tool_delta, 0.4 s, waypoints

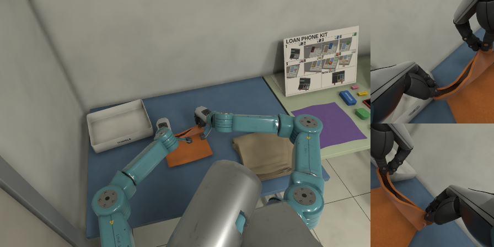R 15 865 770, -15 95 28, -44 -32 84, 0, tips 15 36 125, 21 53 126, 5 49 126. L -133 866 716, -8 95 31, 26 32 -91, 0, tips 15 -39 125, 21 -49 125, 4 -50 126. Base. Camera 1781, -4 75 66, 100 6 0

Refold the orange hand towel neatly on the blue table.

R510434521503500500500t502520493i499486495m500493496 L501563522497500500500t502477491i499516493m501508496
